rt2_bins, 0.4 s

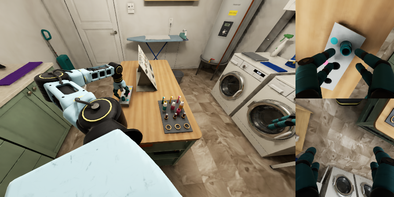R 565 -70 287, 0 0 -100, 0 100 0, 112, tips 19 -66 131, 19 66 131, -19 66 131, -19 -66 131. L 212 644 73, 2 0 -100, -99 15 -2, 38, tips 19 27 131, 19 -27 131, -19 -33 133, -19 33 133. Base. Head 59 45. Camera 95 72 594, 36 60 -71, 86 -52 0

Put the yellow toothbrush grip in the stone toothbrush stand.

0 128 128 128 128 128 128 0 128 128 128 128 128 128 128 128 128 128 128 128 173 92 152 141 127 123 168 128 128 128 128 128 128 128 130 127 128 126 127 128 128 128 128 128
